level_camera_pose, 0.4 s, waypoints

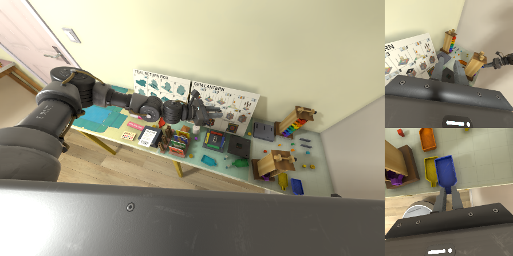R 552 730 45, 12 83 54, 98 -1 -21, 14. L 117 447 365, 94 28 22, 23 -1 -97, 25. Base. Camera 798, 0 85 53, 100 0 0
R638682261512583554598499479014 L529612341594528522523499403025 B500500500

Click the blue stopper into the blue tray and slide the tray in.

R613678258508583555599499487000
